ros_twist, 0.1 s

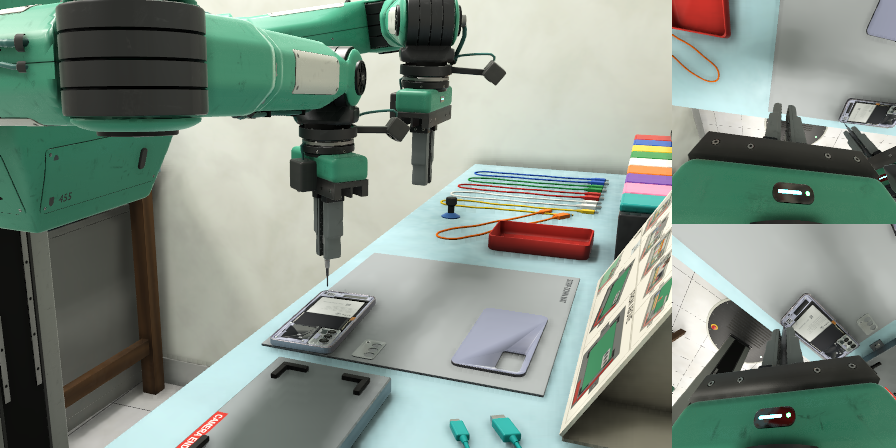R 453 27 67, 0 0 -100, 80 -60 0, 8. L 521 199 132, -1 0 -100, -1 -100 0, 8. Base. Camera 807 -786 337, -38 89 -26, 92 39 0

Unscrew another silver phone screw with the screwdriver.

right_twist: {linear: {x: 0.000, y: -0.001, z: 0.005}, angular: {x: 0.03, y: 0.02, z: -2.13}}
right_gripper: {position: 0.000}
left_twist: {linear: {x: 0.000, y: 0.000, z: 0.000}, angular: {x: 0.00, y: 0.00, z: 0.00}}
left_gripper: {position: 0.009}
cmd_vel: {linear: {x: 0.000, y: 0.000}, angular: {z: 0.00}}
